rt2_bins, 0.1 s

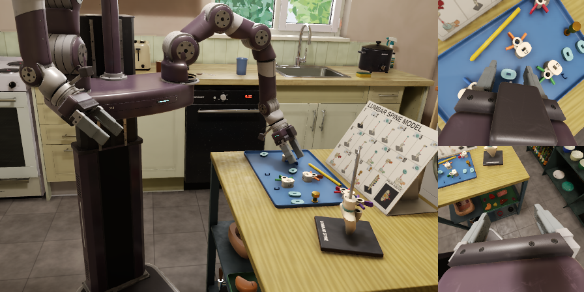R 298 -163 303, 58 53 -62, 74 -65 13, 94. L 285 575 70, 59 18 -79, 29 -96 -1, 60. Base. Camera 1156 -496 627, -73 58 -36, 61 79 4

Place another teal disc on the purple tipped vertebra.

0 128 128 128 128 128 128 0 128 128 125 128 128 128 92 128 128 128
